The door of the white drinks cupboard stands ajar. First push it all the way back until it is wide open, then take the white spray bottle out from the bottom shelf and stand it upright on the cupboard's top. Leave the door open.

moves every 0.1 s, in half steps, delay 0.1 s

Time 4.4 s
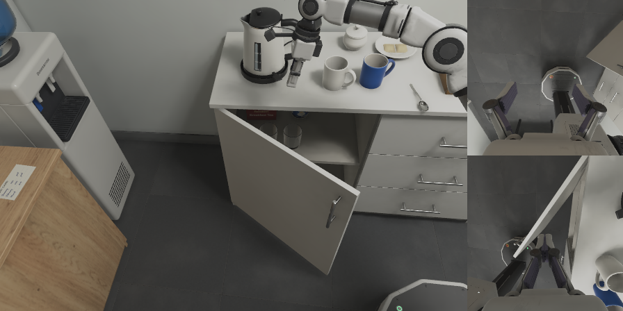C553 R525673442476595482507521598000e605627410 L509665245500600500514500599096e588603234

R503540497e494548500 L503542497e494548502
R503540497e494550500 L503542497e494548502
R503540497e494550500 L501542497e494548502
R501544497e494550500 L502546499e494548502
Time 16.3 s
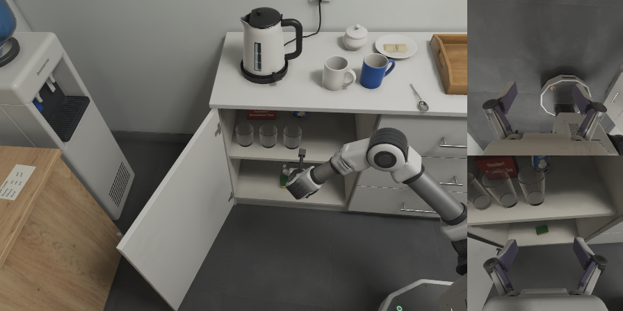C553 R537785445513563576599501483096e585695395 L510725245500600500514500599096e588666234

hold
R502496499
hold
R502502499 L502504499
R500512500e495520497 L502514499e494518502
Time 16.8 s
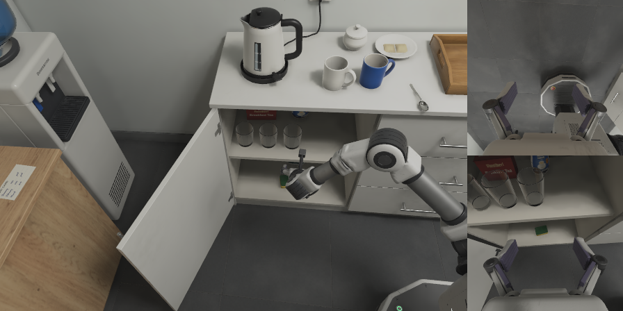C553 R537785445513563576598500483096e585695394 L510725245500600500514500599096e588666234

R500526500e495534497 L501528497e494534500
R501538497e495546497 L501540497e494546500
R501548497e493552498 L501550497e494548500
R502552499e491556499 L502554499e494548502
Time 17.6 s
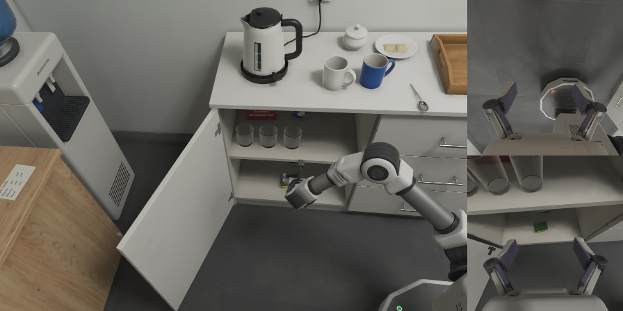C553 R537802445514563576598500482096e584710394 L510742245500600500514500599096e588680234

R500540500e495548497 L502542499e496548499
R501542497e495550497 L502544499e496548501
R502542499e495548497 L502544499e496548501
R502540499e497548499 L501542497e496546499
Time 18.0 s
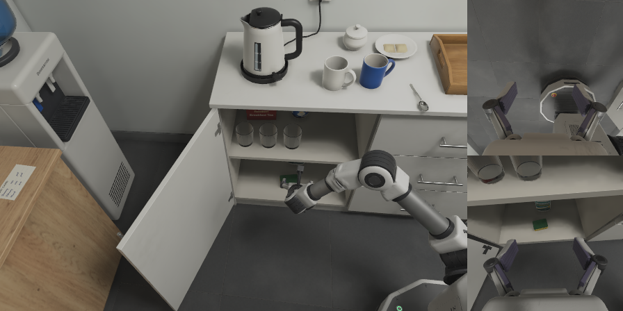C553 R537811445514563576598500482096e584719394 L510751245500600500514500599096e588689234

R500542500e496548499 L501542497e494548500
R500542500e495550497 L502544499e494548502
R502542499e495548497 L502542499e494548502
R502540499e497546499 L502540499e496548501
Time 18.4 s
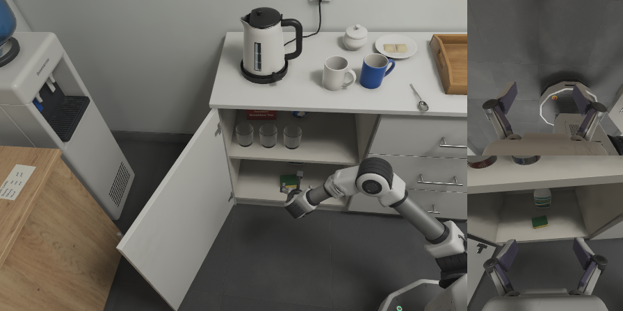C553 R537819445514563576598500483096e584728394 L510759245500600500514500599096e588698234

R501532497e499542498 L499534498e496548499
R501522497e501534497 L501524497e496540501
L502510499
hold
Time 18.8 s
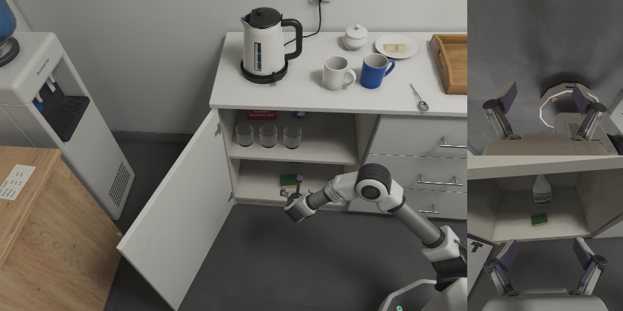C553 R537826445513563576598500483096e585735394 L510766245500600500514500599096e588706234

R500498500
hold
hold
hold
R505506522508498500468
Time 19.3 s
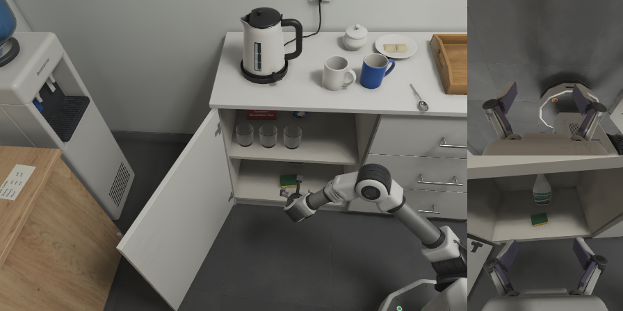C553 R537826445513563576598500483096e585736394 L510766245500600500514500599096e588707234

R511516547516496497500
R515528575526494496500
R517534593532492496500
R518538605537490497500
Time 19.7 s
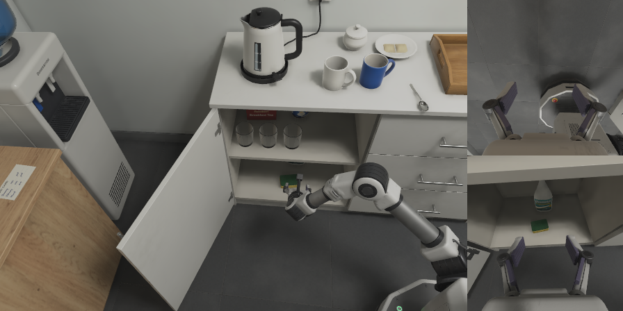C553 R539829453513556582599500485065e585741399 L510766245500600500514500599096e588707234

R519538607539490496500
R520538609537490499500
R521538607535490497500
R522536609533490498500 L501500497
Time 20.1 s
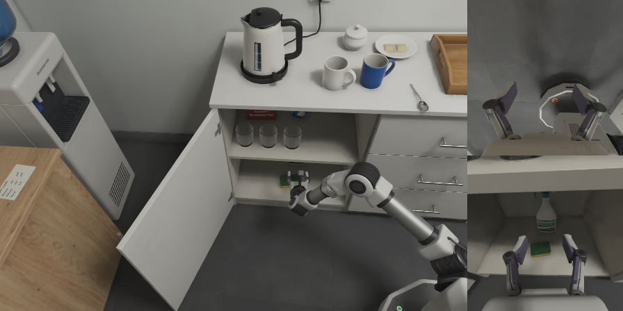C553 R542837474509534594600500491064e584756411 L510766245500600500514500599096e588707234

R522536609531490499500
R523534608527490500500
R523534606523490499500
R522532602521492500500
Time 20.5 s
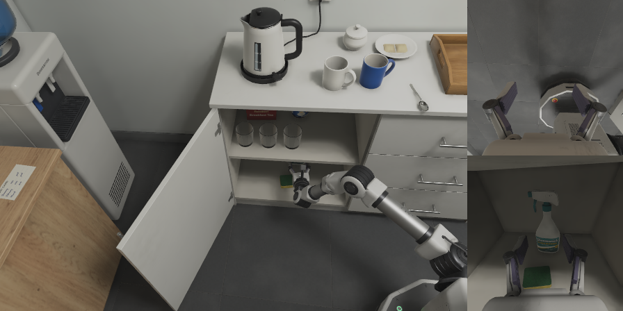C553 R546844493504517599600500496064e586774419 L510766245500600500514500599096e588707234

R521530592519492500500
R516522572517494501500
R511514549511496501500
R505504523
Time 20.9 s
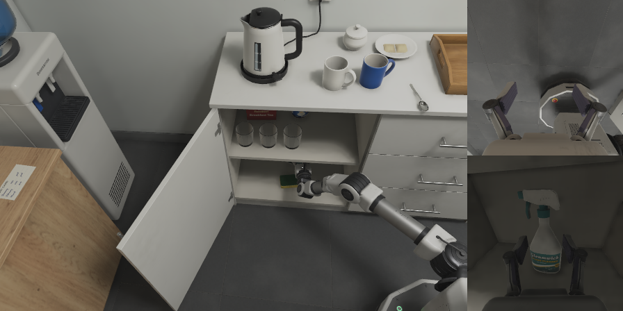C553 R551852514499502600600500501064e588791423 L510766245500600500514500599096e588707234

R502500508502498499500
hold
hold
hold
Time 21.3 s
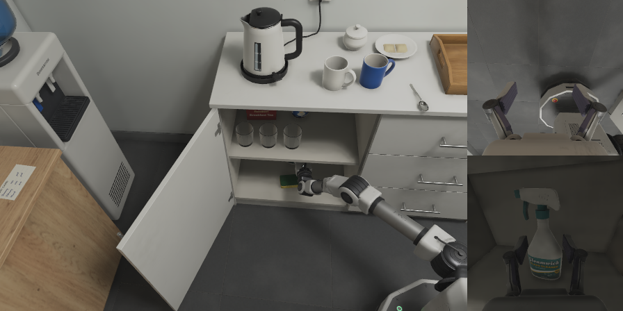C553 R551853517498500600600500502064e588795423 L510766245500600500514500599096e588707234

hold
hold
R499496503
hold
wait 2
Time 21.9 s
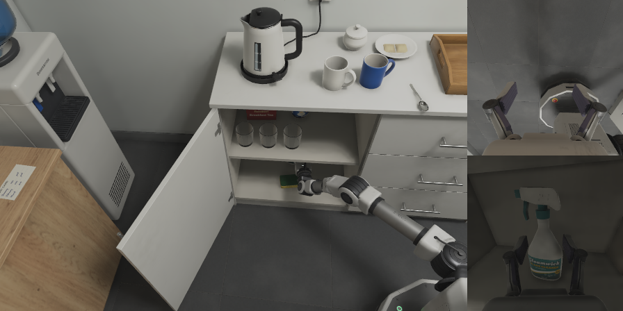C553 R551853518498500600600500502064e588796423 L510766245500600500514500599096e588707234

R499496517500494500488
R499498536500488500500
R499498551500484500500
R496498554501482502500
